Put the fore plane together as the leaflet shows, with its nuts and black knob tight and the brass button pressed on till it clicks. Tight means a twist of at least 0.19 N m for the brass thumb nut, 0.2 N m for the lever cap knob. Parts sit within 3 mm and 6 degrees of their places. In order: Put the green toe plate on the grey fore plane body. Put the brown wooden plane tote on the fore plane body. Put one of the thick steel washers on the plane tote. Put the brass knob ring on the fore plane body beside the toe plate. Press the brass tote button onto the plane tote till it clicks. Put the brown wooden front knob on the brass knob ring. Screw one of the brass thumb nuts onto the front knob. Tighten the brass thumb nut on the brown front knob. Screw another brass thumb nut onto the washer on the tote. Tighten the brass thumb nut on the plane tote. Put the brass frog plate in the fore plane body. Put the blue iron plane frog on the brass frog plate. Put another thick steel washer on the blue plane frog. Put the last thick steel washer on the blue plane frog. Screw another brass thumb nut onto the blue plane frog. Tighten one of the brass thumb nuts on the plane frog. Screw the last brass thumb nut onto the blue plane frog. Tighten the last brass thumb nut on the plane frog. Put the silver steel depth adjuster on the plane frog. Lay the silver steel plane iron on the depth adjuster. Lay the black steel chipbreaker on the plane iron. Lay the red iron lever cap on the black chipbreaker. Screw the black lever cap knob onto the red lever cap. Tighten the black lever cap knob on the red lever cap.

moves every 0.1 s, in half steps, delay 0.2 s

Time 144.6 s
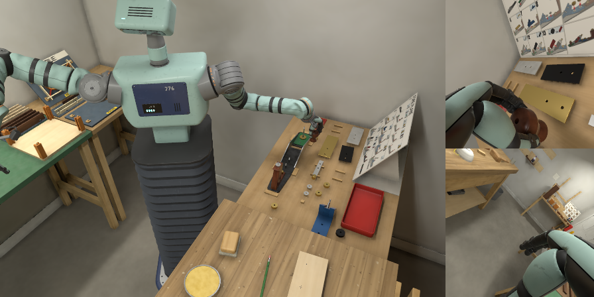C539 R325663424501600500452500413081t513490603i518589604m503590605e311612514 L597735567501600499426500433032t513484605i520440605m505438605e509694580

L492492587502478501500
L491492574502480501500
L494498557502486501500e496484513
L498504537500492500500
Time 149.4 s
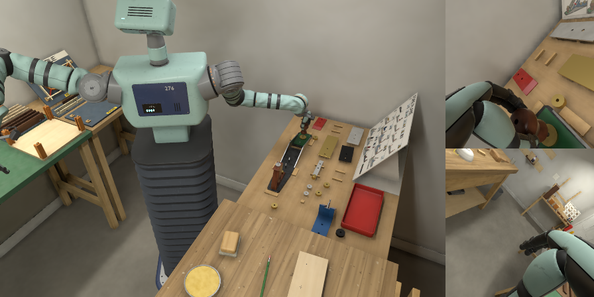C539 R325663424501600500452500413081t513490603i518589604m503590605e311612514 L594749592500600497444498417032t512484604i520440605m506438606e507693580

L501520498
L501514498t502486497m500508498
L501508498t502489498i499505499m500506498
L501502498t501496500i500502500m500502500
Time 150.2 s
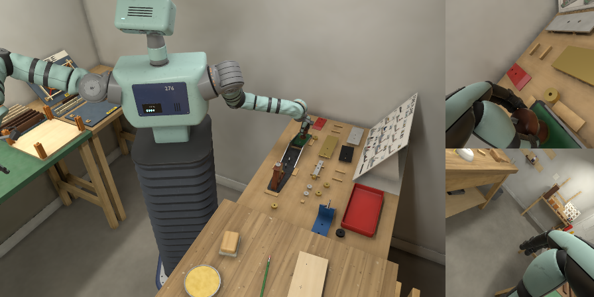C539 R325663424501600500452500413081t513490603i518589604m503590605e311612514 L594754591501600497444498417035t512485605i520439605m506437606e507695579

Lt500505500i500494500m500495500
Lt501504500
L501498498i500496500
hold
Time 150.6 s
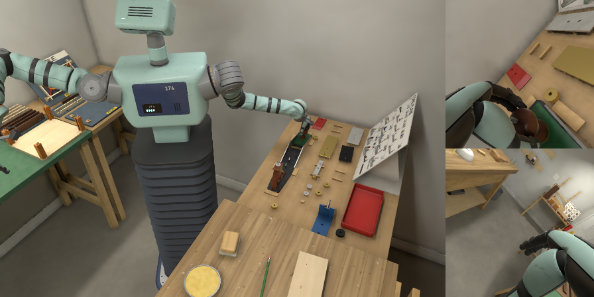C539 R325663424501600500452500413081t513490603i518589604m503590605e311612514 L594754592500600497444498417044t512489605i520433605m506432606e507695579

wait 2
L501484498
L501468498
L502454494
L502448484500506500500t500497500i500503501m500503500e498484516
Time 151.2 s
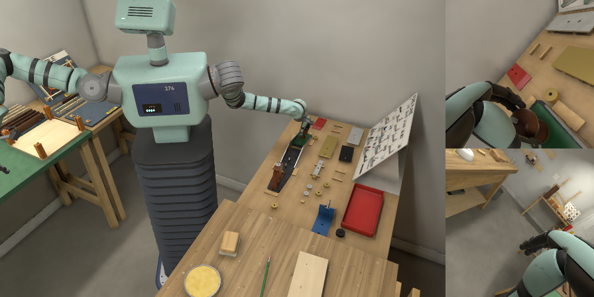C539 R326663424501600500452500413081t513490603i518589604m503590605e311612514 L594752592501600497444498417046t512490605i520432605m506431606e507694579

L505462460500518500500t500496499i500502500m500502499
L508480434500530500500t501491499i499504500m500505499
L512494408502542501500t500498500i500501500m500501500
L515500390502552501500t500494500i500504500m500504500
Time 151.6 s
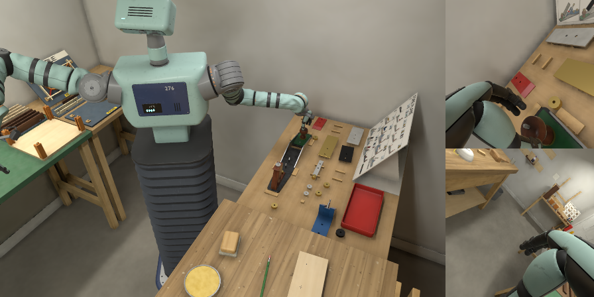C539 R325663424501600500452500413081t513490603i518589604m503590605e311612514 L594744586501600498437498423041t512487604i520434605m506433605e506692581

L515500380499556502500t500502500i501500500m500500501
L514500377499558502500t500502500
L506502375500558500500i500498500m500499500e528496497
L498502377498560499500
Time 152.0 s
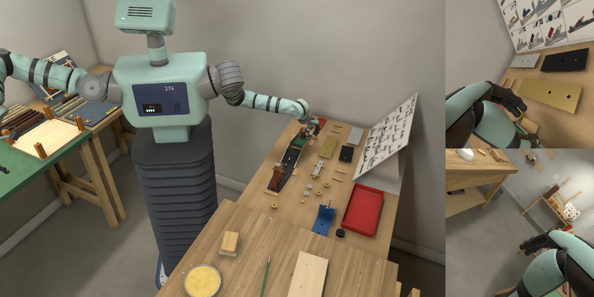C539 R325663424501600500452500413081t513490603i518589604m503590605e311612514 L597744561499600499412499453035t513483604i520437605m506436605e510693580

L484502379498560499500
L472502380500560500500
L460500385500560500500
L452502391498556499500
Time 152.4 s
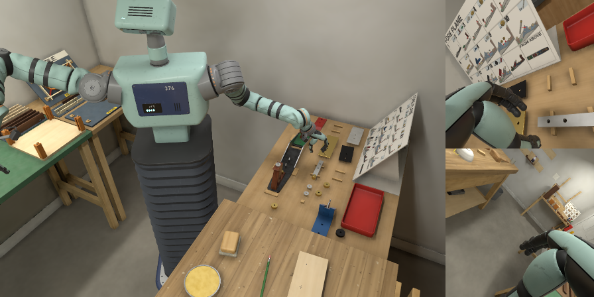C539 R326663424500600500452500413081t513490603i518589604m503590605e311612514 L596745535499600500400499496038t513486604i520435605m506435605e515693579

L453502401498552499500
L457500411499548502500
L464500423499540502500
L470500436498534501500
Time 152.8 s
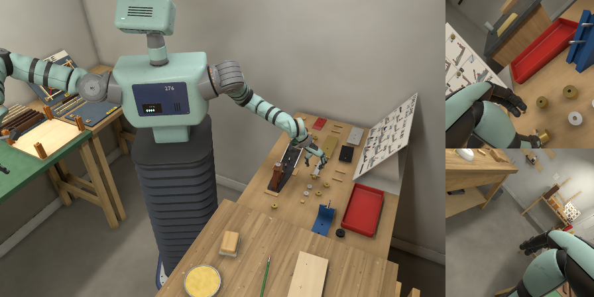C539 R325663424501600500452500413081t513490603i518589604m503590605e311612514 L586745512500600501407500537038t513486604i520435605m506435605e520693578

L475500447498528501500
L480500459500522500500
L485500471500516500500
L493498481498510499500
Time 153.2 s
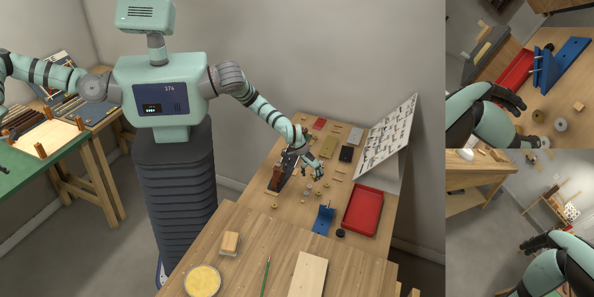C539 R326663424501600500452500413081t513490603i518589604m503590605e311612514 L579746498500600501420500560038t513486604i520435605m506435605e525693575

L496498491
hold
hold
hold
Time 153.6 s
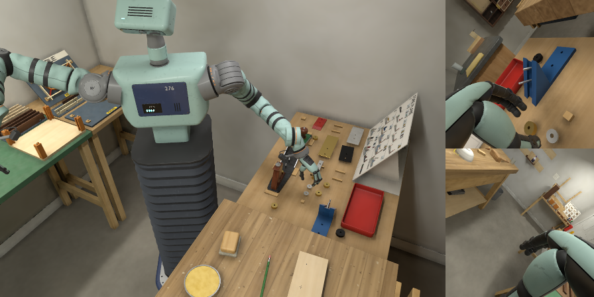C539 R325663424501600500452500413081t513490603i518589604m503590605e311612514 L578746495501600500422500563038t513486604i520435605m506435605e526693575

hold
hold
hold
L500500500
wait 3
B500500502
B499501510
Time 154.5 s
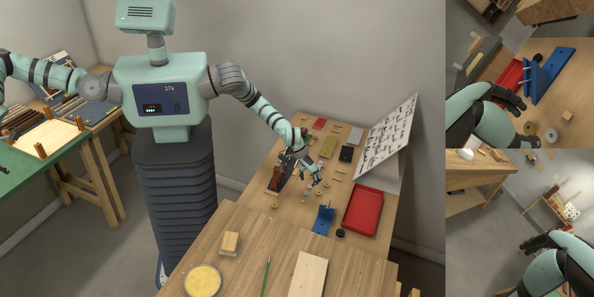C539 R326663424501600500452500413081t513490603i518589604m503590605e311612514 L578746495500600500422500563038t513486604i520435605m506435605e526693575

B498502521
L502498501 B498503532
B497504542
B496505551
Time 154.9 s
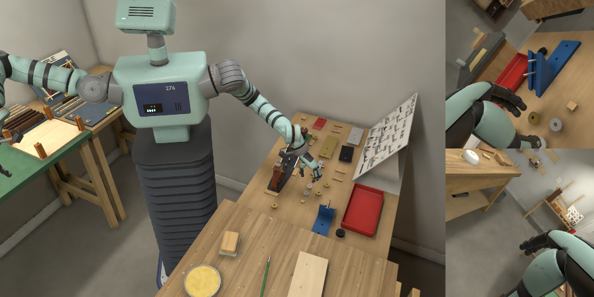C539 R332663418501600500457500410081t513490603i518589604m503590605e313612507 L580746504501600500419500558038t513486604i520435605m506435605e523693580

B495506560
B495506566
B494507571
B494507575
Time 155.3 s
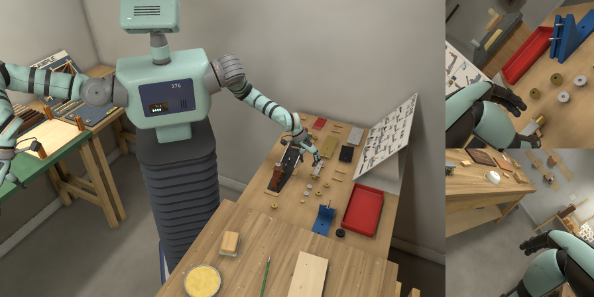C539 R359663400501600500476500403081t513490603i518589604m503590605e320612487 L584746536500600500408500540038t513486604i520435605m506435605e514693596

B494507577
B494507576
B494507575
B494507572
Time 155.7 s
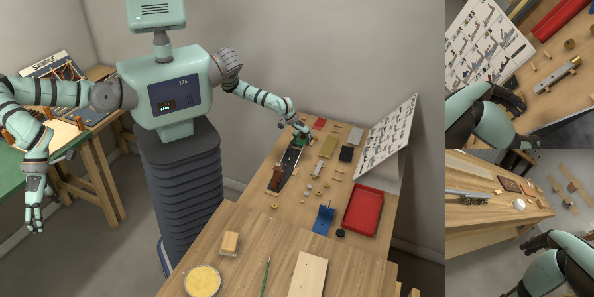C539 R394663388501600500500500400081t513490603i518589604m503590605e335612463 L581746572500600500402500518038t513486604i520435605m506435605e498693614

B495506566
B496506559
B496505552
B496504543
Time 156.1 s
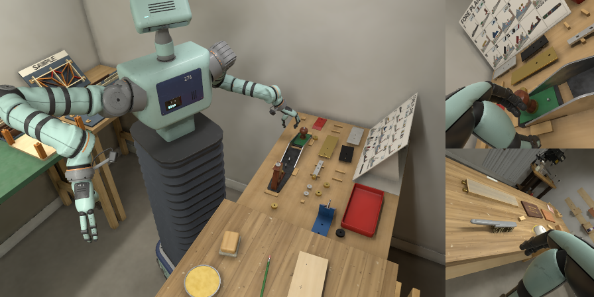C539 R424663384501600500519500402081t513490603i518589604m503590605e353612445 L571746601500600500400500498038t513486604i520435605m506435605e481693627

B497503532
B499502521
L501498498499500502500 B500501510
hold
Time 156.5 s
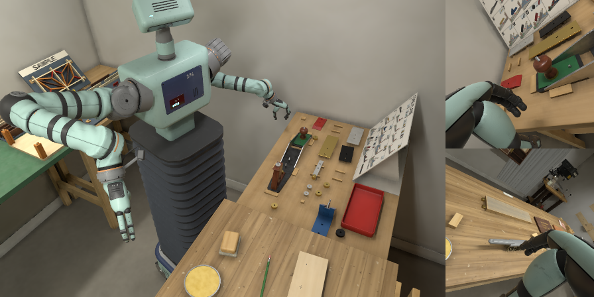C539 R438663384501600500528500404081t513490603i518589604m503590605e363612437 L565746613500600500401500489038t513486604i520435605m506435605e472693632

hold
hold
hold
hold
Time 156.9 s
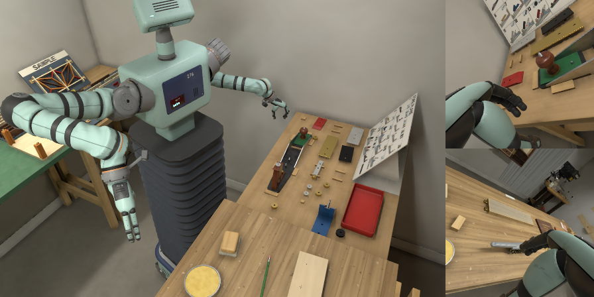C539 R438663383501600500528500404081t513490603i518589604m503590605e364612437 L565746613500600500401500489038t513486604i520435605m506435605e472693632

L505498489
L510500472
L518502451500502500500
L523502434
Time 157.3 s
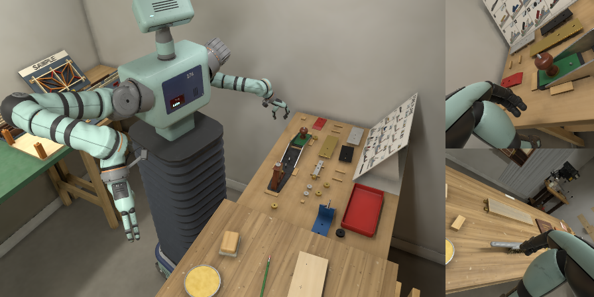C539 R438663384501600500528500404081t513490603i518589604m503590605e363612437 L566746609500600500401500489038t513486604i520435605m506435605e473695631

L530504415500502500500
L535506400500502500500
L537508392500502500500
L540508389500504500500
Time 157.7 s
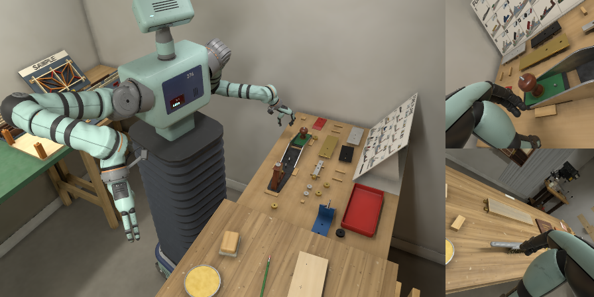C539 R438663384501600500528500404081t513490603i518589604m503590605e363612437 L573748589500600500400500491038t513486604i520435605m506435605e482704621

L538506386
L538506386500504500500
L538508386
L538506388498502499500e557516423
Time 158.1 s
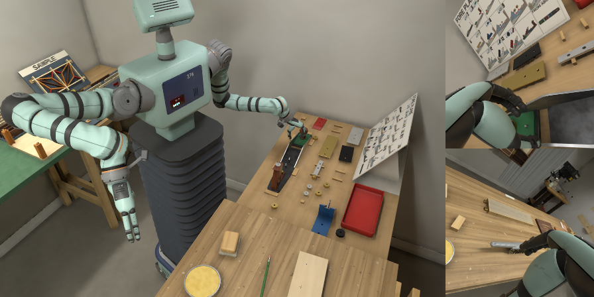C539 R438663383501600500528500404081t513490603i518589604m503590605e363612437 L583750564499600500400499494038t513486604i520435605m506435605e495713603

L538506388498504499500
L537506390
L537506392501502498500e557494425
L536506394501504498500e567484440
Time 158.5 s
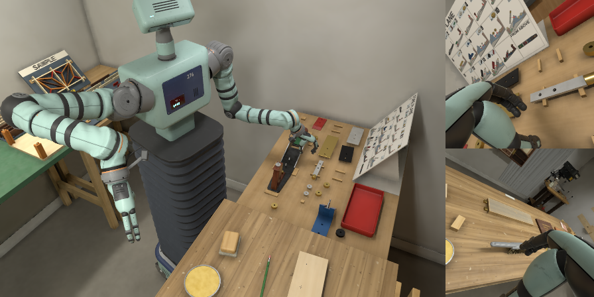C539 R438664383501600500528500404081t513490603i518589604m503590605e363612437 L591752539499600500400499495038t513486604i520435605m506435605e508716585

L534506403e561480445
L528504416498502499500
L525502428
L519504439498502499500
